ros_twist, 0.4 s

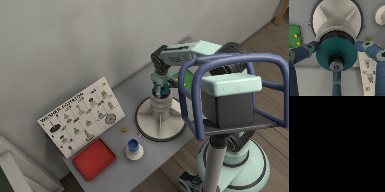R 392 11 322, 1 0 -100, 51 86 0, 74, tips 0 -45 147, 38 22 146, -39 23 146. Base. Camera -125 540 1463, 41 -33 -85, -69 -73 -5

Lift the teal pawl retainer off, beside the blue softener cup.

twist: {linear: {x: 0.000, y: 0.000, z: 0.054}, angular: {x: 0.00, y: 0.00, z: 0.00}}
gripper: {position: 0.059}
thumb: {thumb_x: 0.000, thumb_y: 0.000, thumb_z: 0.000}
index: {index_x: 0.000, index_y: 0.000, index_z: 0.000}
middle: {middle_x: 0.000, middle_y: 0.000, middle_z: 0.000}
cmd_vel: {linear: {x: 0.000, y: 0.000}, angular: {z: 0.000}}
